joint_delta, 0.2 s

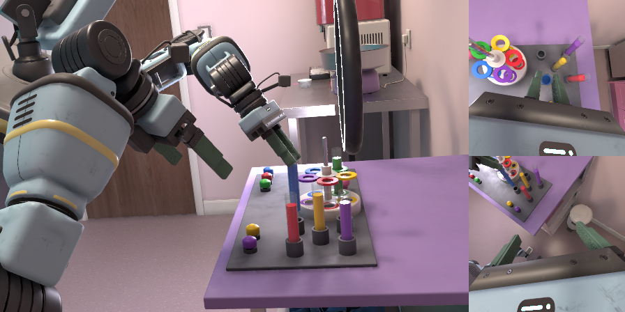R joints 98 44 -32 131 -91 99 27, 429 -154 278, 39 47 -79, 77 -64 0, 110. L joints 146 54 -113 125 -106 63 63, 522 209 172, 55 -13 -82, -23 -97 0, 21. Torso joints 404. Camera 641 -867 482, -21 94 -26, 98 19 -11

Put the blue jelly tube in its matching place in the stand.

R499500499500499500500500 L546530507472562528446496
